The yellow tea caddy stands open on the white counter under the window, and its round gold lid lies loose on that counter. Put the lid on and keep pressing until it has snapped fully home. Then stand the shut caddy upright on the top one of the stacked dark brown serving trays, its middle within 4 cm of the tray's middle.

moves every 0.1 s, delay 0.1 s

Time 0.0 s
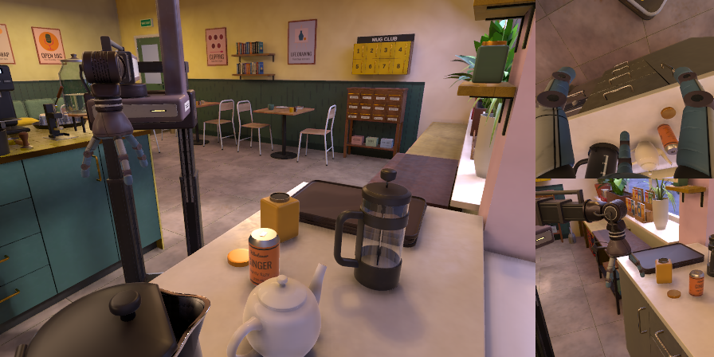C519 R408560440500600500599500512142t500418647i571541647m429541647e400498464

hold
R505500499500499500500t500506500i495497500m505497500
R513500497500497500500t500512500i490494500m510494500
R527500495500493500500t500511500i490494500m510494500
R543500491500490500500t500509499i491495499m509495499
R557500489500486500500t500506500i491495500m509495500
R566500487500484500500t500505500i490495500m510495500
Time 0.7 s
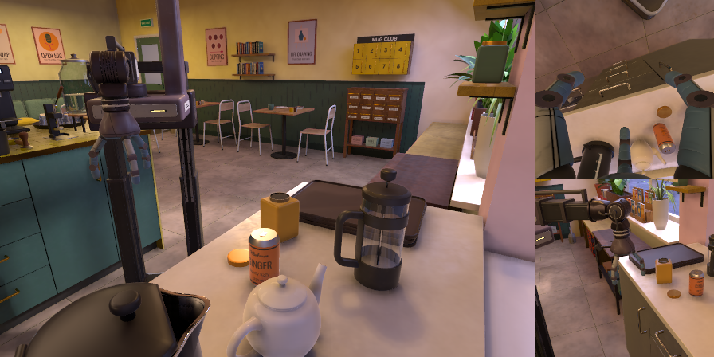C519 R417560438500600500598500519119t500432647i558533647m442533647e410498461

R571500486500483500500t500506500i490494500m510494500
R574500486500482500500t500507500i490494500m510494500
R575500486500482500500t500508500i490494500m510494500
R575500486500482499500t500508500i496498500m504498500
R575500486500482499500t500508500i496498500m504498500
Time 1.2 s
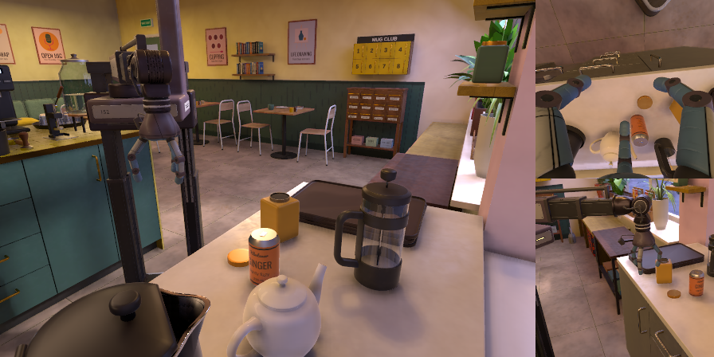C519 R445560433499600500591501541090t500442647i544525647m456525647e435498454

R574500485500482499500t500508500
R573500486500482500500t500499500i495497499m505497499
R570500486500483500500t500509499i484491497m516491497
R560500488500485500500t500503500i501500500m499500500
R547500491500489499500t500510499i494497499m506497499
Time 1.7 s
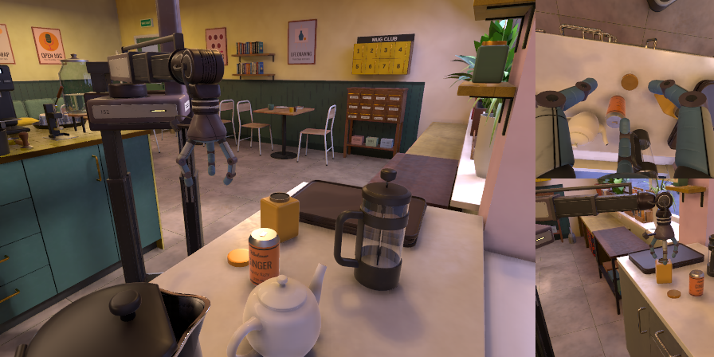C519 R473560427499600500579501561068t500452646i534520645m466520645e460498447

R531500494500493499500t500499500i508504501m492504501
hold
R507500499500498500500
hold
hold
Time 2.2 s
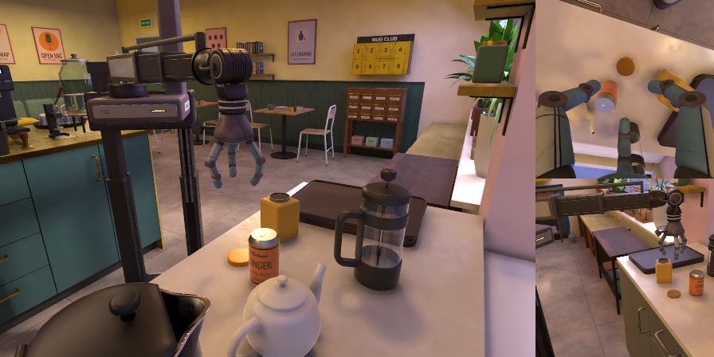C519 R483560425500600500574500568077t500453646i540523646m460523646e467498445

hold
R500502500
R500506500e499506499
R500513500e499513499
R500521500e499520499
R500529500e499526499
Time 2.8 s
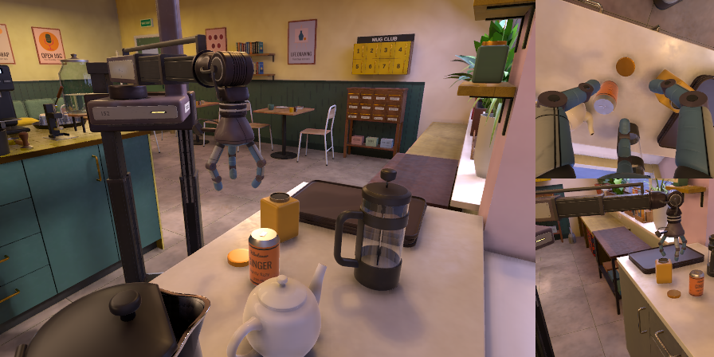C519 R483563425500600500574500568078t500453646i541523646m459523646e467501445

R500537500e499530499
R500538500e499531499
R500539500e499531499
R500538500e499531499
R500539500e500531499
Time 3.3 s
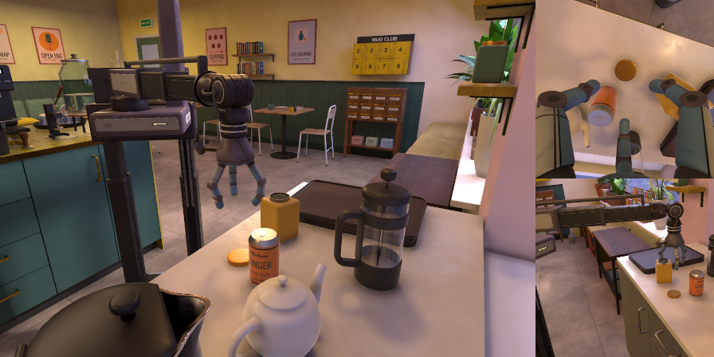C519 R483575425500600500574500568078t500453646i541523646m459523646e467513445

R500538500e500531499
R500538500e499531499
R500538500e499531499
R500537500e499531499
R499538500e499531499
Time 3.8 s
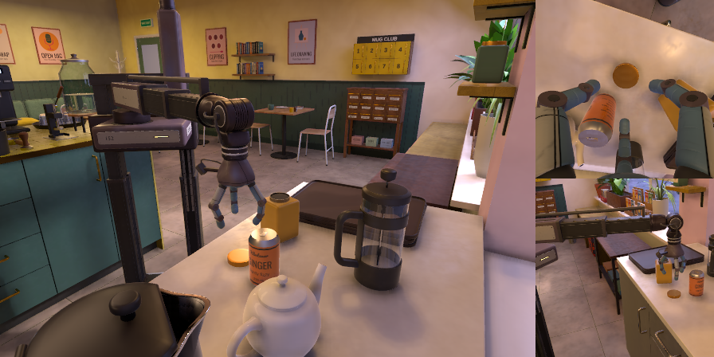C519 R483587425500600500574500568078t500453646i541523646m459523646e467526445

R499538500e499531499
R500535500e499531499
R500530500e500530499
R500522500e500522499
hold
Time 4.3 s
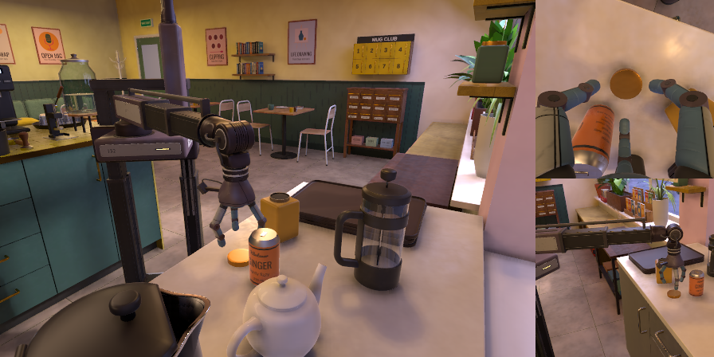C519 R483599425500600500574500568078t500453646i541523646m459523646e467538445

R500505500
hold
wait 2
R500501500
R500507500e499507499
R500516500e499516499
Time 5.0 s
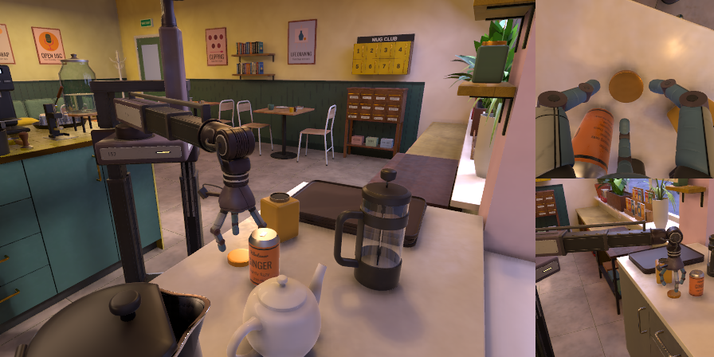C519 R483601425500600500574500568078t500453646i541523646m459523646e467539445

R500525500e499524499
R500530500e499529499
R500528500e499528499
R500520500e500520499
hold
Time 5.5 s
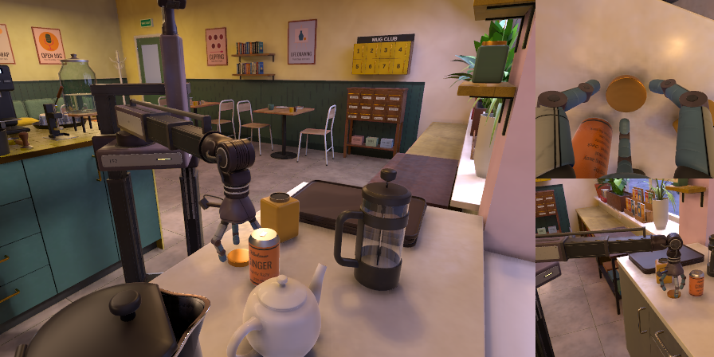C519 R483610425500600500574500568078t500453646i541523646m459523646e467549445

hold
hold
hold
Rt500503500i497499500m503499500
Rt500505500i496498500m504498500
Ri496498500m504498500
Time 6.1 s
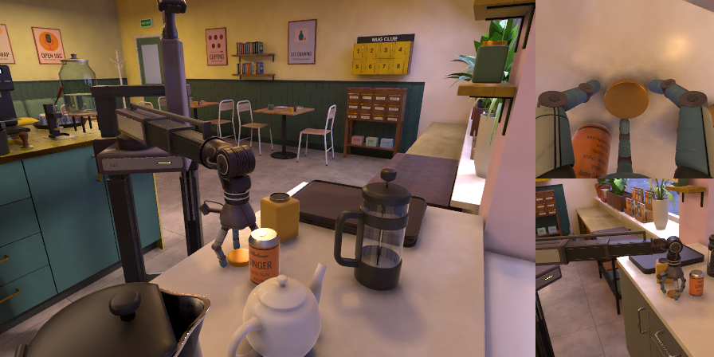C519 R483612425500600500574500568074t500455646i539523646m461523646e467550445

Rt500505500i496498500m504498500
Rt500505500i496498500m504498500
Rt500505500i496498500m504498500
Rt500505500i499500500m501500500
Rt500505500i501500500m499500500
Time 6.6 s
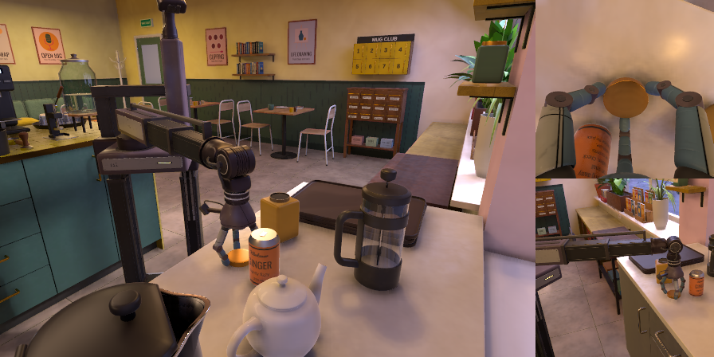C519 R483612425500600500574500568065t500462647i536521647m464521647e467550445

Rt500502499i496498499m504498499
Rt500504499i491494498m509494498
Rt500507498i486492497m514492497
hold
Rt500508498i488494497m512495497
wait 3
R500496500e499496499
R500490500e499490499
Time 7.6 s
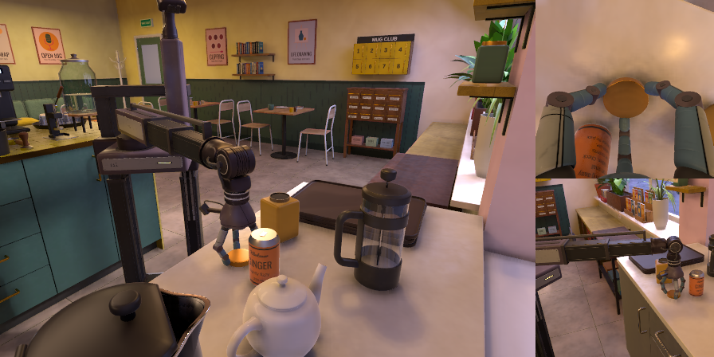C519 R483612425500600500574500568062t500463646i535519646m466519646e467550445

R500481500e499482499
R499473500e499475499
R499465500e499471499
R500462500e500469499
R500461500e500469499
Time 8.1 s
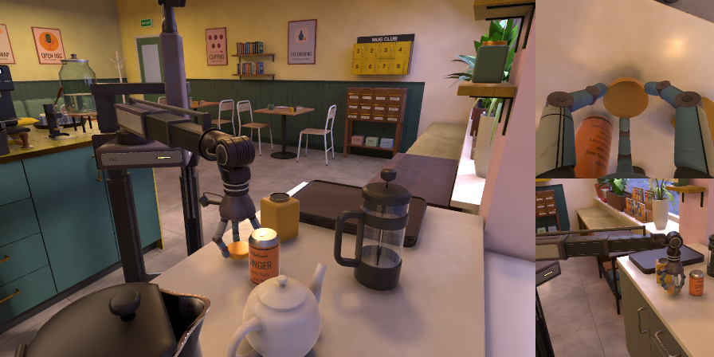C519 R483604425500600500574500568062t500463646i535519646m466519646e467541445

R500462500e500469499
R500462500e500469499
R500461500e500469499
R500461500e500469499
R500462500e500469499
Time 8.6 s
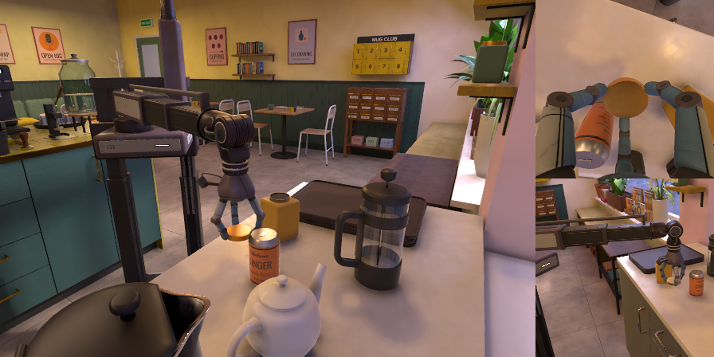C519 R483591425500600500574500568062t500463646i535519646m466519646e467528445

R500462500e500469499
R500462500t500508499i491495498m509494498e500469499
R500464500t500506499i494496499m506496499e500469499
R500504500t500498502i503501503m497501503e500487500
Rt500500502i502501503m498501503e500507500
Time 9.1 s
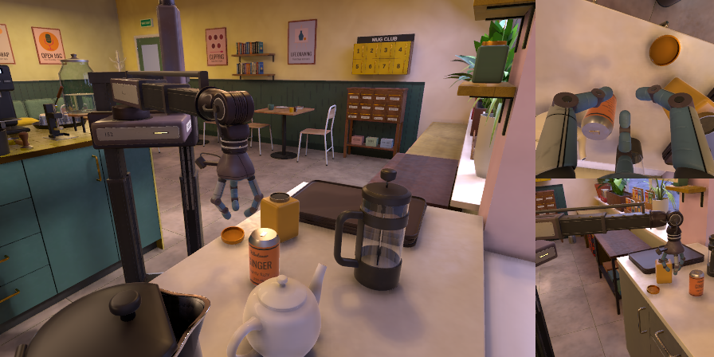C519 R483579425500600500574500568034t500474644i521512643m479512643e467516445

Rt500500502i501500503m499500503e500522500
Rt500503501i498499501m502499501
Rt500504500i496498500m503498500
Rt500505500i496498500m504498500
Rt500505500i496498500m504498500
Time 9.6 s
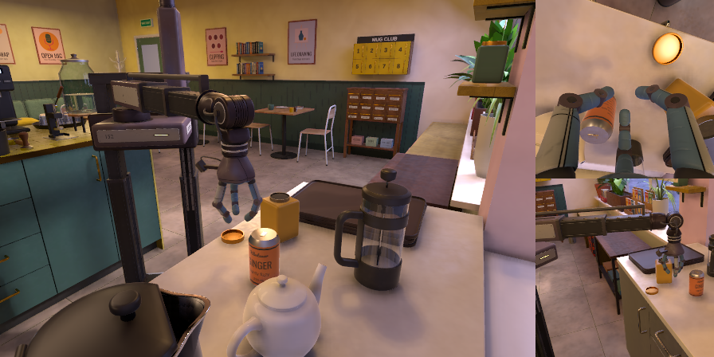C519 R483583425500600500574500568034t500475646i522512646m478513646e467522445

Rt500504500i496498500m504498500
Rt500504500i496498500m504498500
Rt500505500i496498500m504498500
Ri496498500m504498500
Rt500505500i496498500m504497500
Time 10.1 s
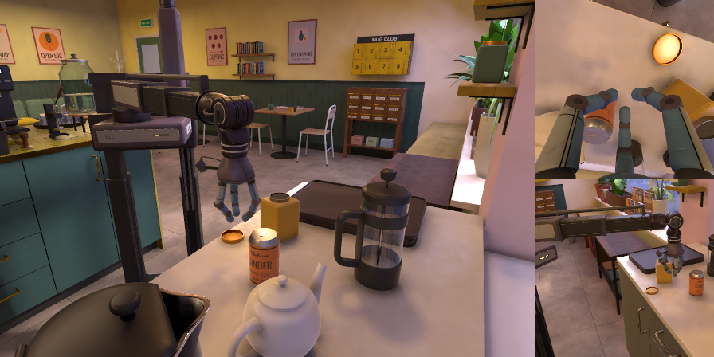C519 R483583425500600500574500568021t500483646i516509647m484510647e467522445

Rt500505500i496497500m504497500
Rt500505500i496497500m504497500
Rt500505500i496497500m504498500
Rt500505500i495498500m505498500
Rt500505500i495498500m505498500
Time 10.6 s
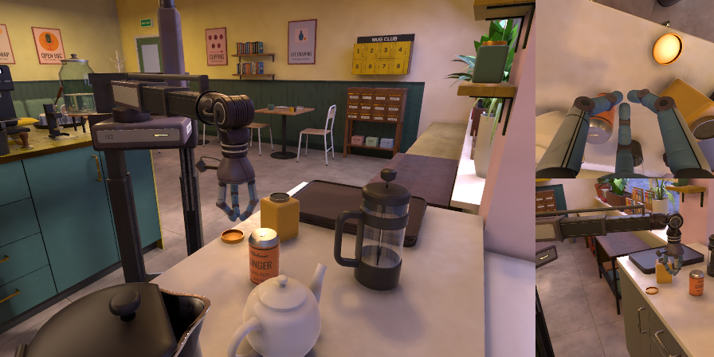C519 R483583425500600500574500568007t500490646i511506647m489506647e467522445

Rt500503500i497499500m502499500
R499500501500498500500t500491500i506503500m494503500
R499500503500496500500t500488499i511506499m489506499
R498500507500492500500t500482500i516509500m485508500
R497500511500487500500t500481500i517510500m483509500
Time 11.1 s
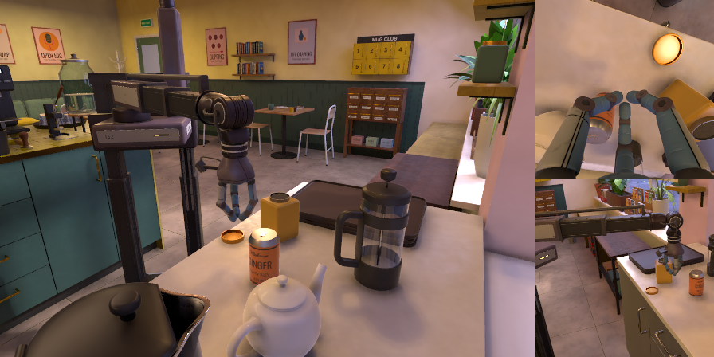C519 R483583426500600500572500569017t500483646i514508646m486508646e467522446

R496500515500482500500t500480500i517510500m483510500
R495500517500479500500t500481500i517510500m483510500
R495500519500477500500t500482500i517509500m483510500
R495500519500477500500t500483500i516509500m484509500
R495500519500477500500
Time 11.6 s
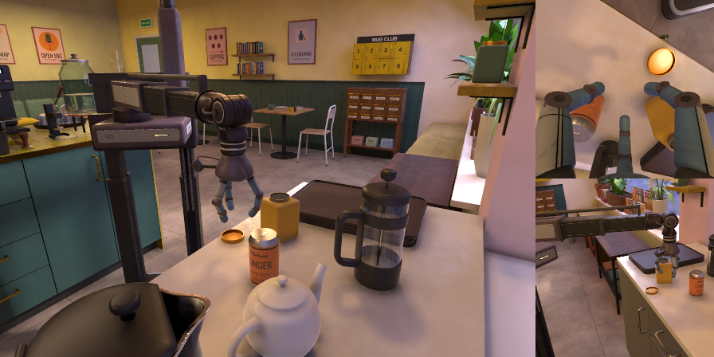C519 R481583432500600500553500585075t500454647i539522647m461523647e465522452

R494500519500477500500
R494500519500476500500
R494500519500476500500
R494500519501476500500
R494500519501477500500
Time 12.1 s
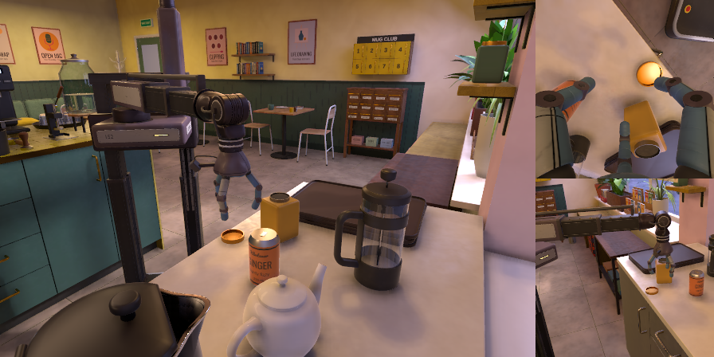C519 R479583439500600499524501597093t500445647i547527647m453527647e463522459

R495500519501477500500
R495500518500478500500
R496500516500481500500
R497500513500485500500
R498500508
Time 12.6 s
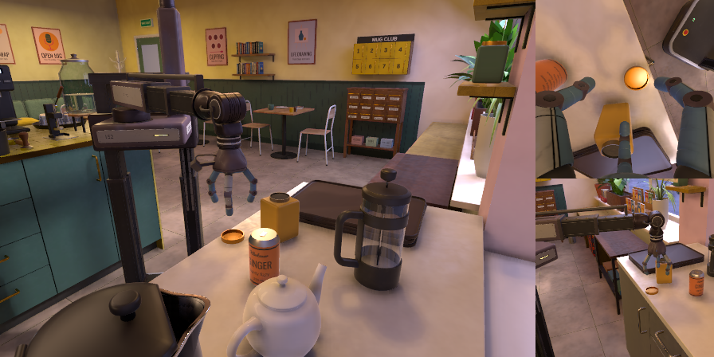C519 R477583446500600500495500600093t500445647i547527647m453527647e461522465

R499500504500495500500
hold
hold
hold
hold
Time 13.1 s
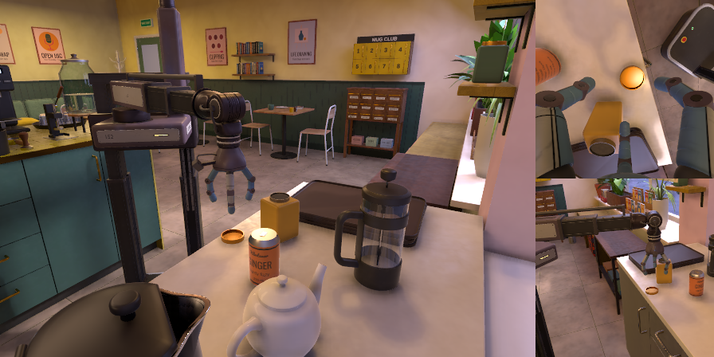C519 R477583447500600500489500599093t500445647i547527647m453527647e460522466

R499502500
R499509500e499509500
R500518500e499518500
R500528500e499525500
R500536500e499529500
R500538500e499531500
R500537500e499531500
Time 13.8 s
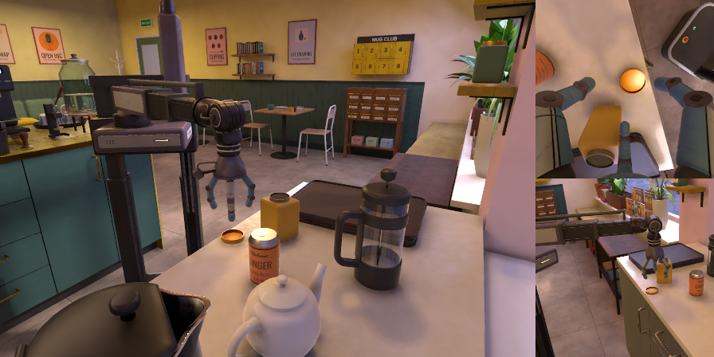C519 R477591447500600500489500599093t500445647i547527647m453527647e460531466

R500537500e499531500
R500534500e499531500
R500527500e499527500
hold
hold
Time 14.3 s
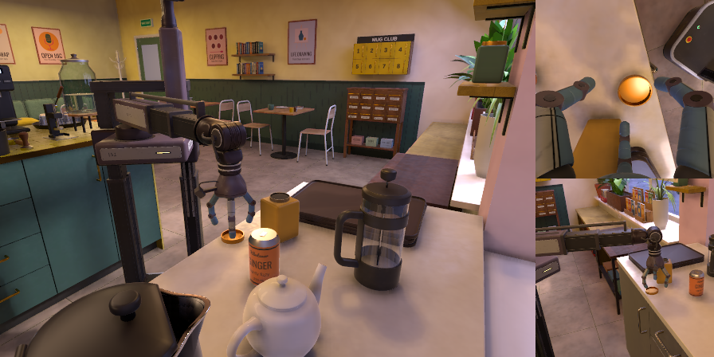C519 R477603447500600500489500599093t500445647i547527647m453527647e460542466

hold
hold
hold
R500504500e499504500
R500511500e499511500
R500520500e499520500
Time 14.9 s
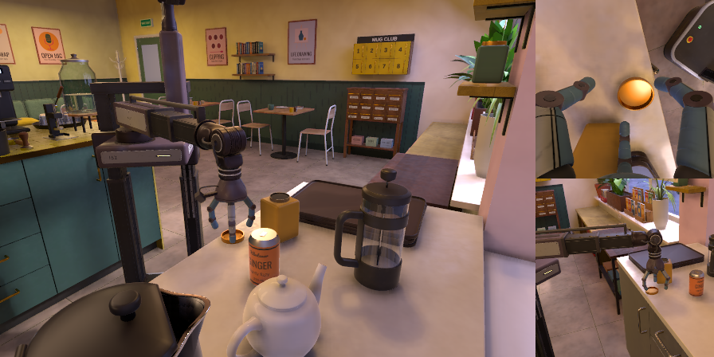C519 R477605447500600500489500599093t500445647i547527647m453527647e460544466

R500524500e499524500
R500521500e499521500
R500513500
hold
hold
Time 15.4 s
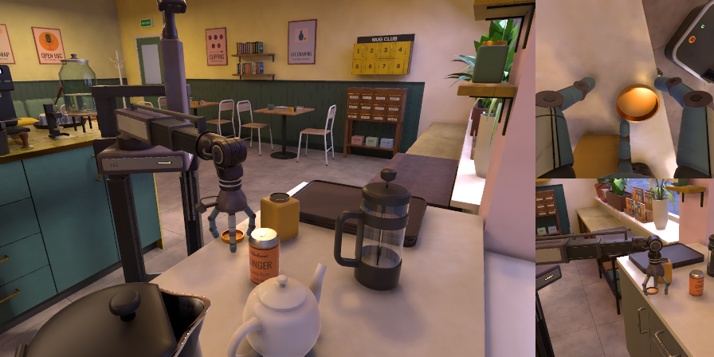C519 R477612447500600500489500599093t500445647i547527647m453527647e460550466

hold
hold
R500501500
R500502500
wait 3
Rt500501500i499500500m501500500
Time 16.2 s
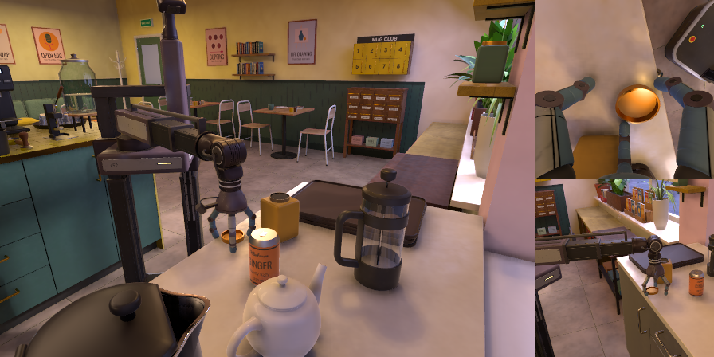C519 R477612448500600501489499599093t500445647i547527646m453527646e460551466

Rt500507500i494497500m506497500
Rt500512500i490494500m511494500
Rt500503500i495497500m505498500
Rt500506500i490495500m510495500
Rt500508499i488493499m512493499
hold
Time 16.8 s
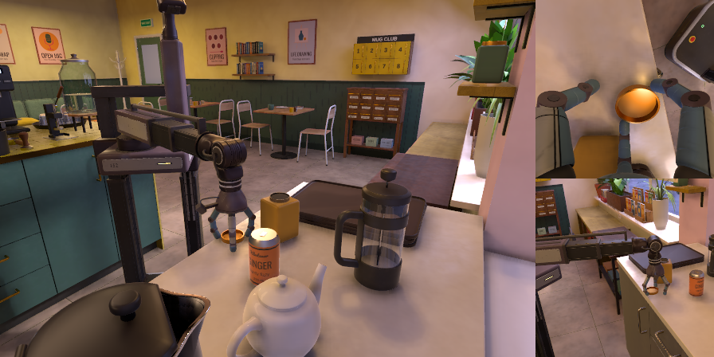C519 R477612448500600500489500599079t500452647i541523646m459523646e460551466

Rt500509499i489494499m511494499
hold
hold
Rt500496501i497501501m502501501
Rm503502501
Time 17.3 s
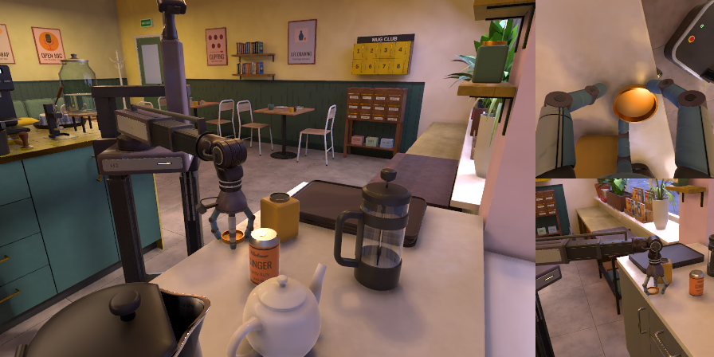C519 R477612448500600501489499599068t500462646i539520646m461520646e460551466

hold
Rt500497501i496501501m504501501
R500501499500500500500t500497501
Ri495501501m505501502
Rt500497500
Rt500496500i494501500m506502501
hold
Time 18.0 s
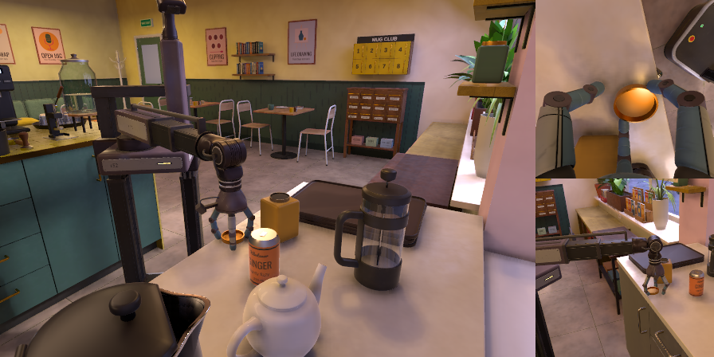C519 R477612448500600501489499599071t500458646i539521647m461521647e460551465

R501501500m507502501
R501497500t500498501i493501501e501497502
R501492500e501491502
R501486500t500500501m508502500e501485502
R500485500t500502500i492499499e501485502
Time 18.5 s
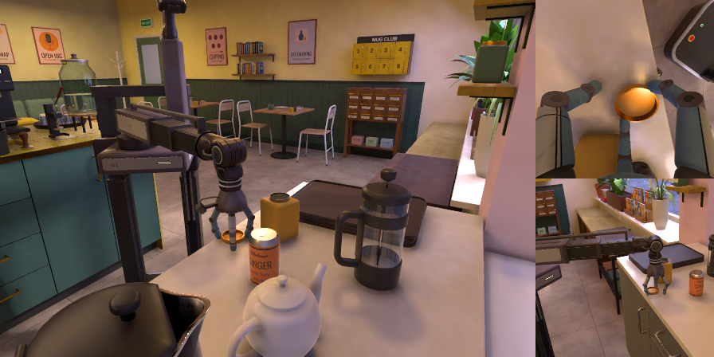C519 R477611447500600501489499599075t500455647i539523648m461523648e460549466

R499489500i491498498m509499498
Rm509498498
Ri491498498
Ri490497498m509497498
Rm510497498
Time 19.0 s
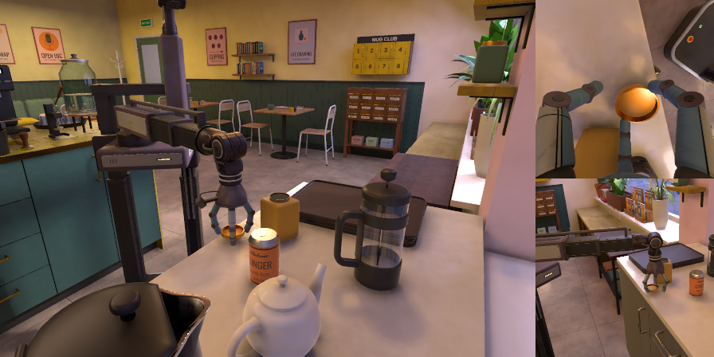C519 R477608448500600501489499599073t500457647i539523647m461523647e460546466

hold
Ri489497498
R499499498499500500500m511498498
R497499493497500500500
R494499485493500499500i488498498
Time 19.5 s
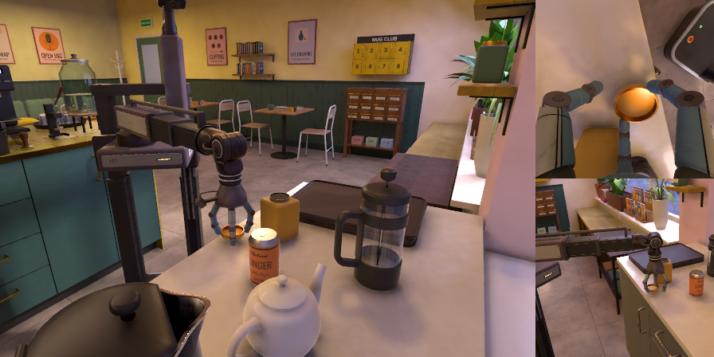C519 R477608447500600500489500599072t500457647i539521647m461522647e460546466

R490499474487500498500m512498498
R487497464482500498500i487498498
R485494456478500497500
R485490452476500497500m513498497
R486486451475500497500i486498497
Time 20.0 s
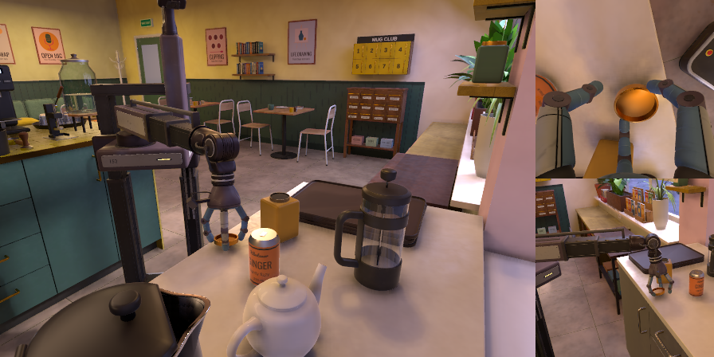C519 R472606433503597478489522597072t500457647i539521647m462522647e454546466

R488482452475500497500
R491479453475500497500
R493476454475500497500m514497498
R495473456474500497500i485499498
R497470458474500497500m515497498
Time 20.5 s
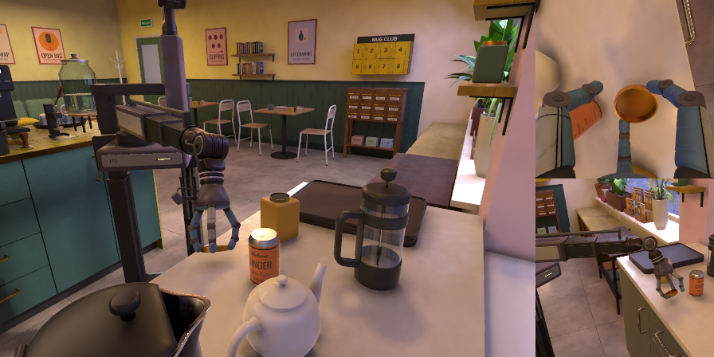C519 R469598414506585447490553584071t500457647i538521646m461521646e449546466

R499467460474500497500
R501465463474500497500
R502462465474500497500m516498497
R503460468474500497500i484497497
R504458471474500497500
